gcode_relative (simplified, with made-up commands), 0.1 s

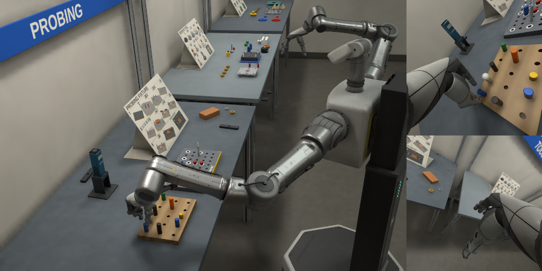R 508 -442 298, 0 0 -100, 100 0 0, 104, tips 9 -10 133, 25 112 135, 7 113 135, -11 113 131. L 485 801 74, 0 0 -100, -96 27 0, 15, tips 15 -29 134, 17 -72 136, 7 -47 80, -11 -44 71. Base. Camera -357 1549 1000, 53 -70 -48, -81 -58 -5

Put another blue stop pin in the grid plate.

T2 G91 G1 X0.2 Y-1.1 Z-4.1 A0.0 B0.0 C0.0 S14.8
